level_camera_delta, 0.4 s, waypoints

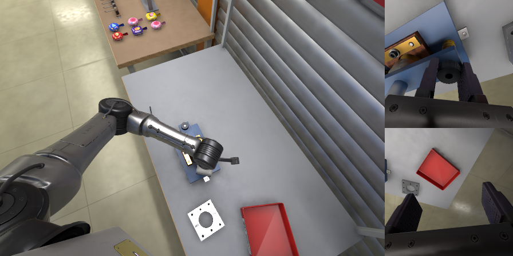R 437 372 -43, 0 100 0, 84 0 -54, 94. L 48 676 138, 0 100 0, -20 0 -98, 32. Base. Head 33 66. Camera 799, 0 91 41, 100 0 0

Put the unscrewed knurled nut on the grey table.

R500500500 L501500500500387500468 B500500500 E500500
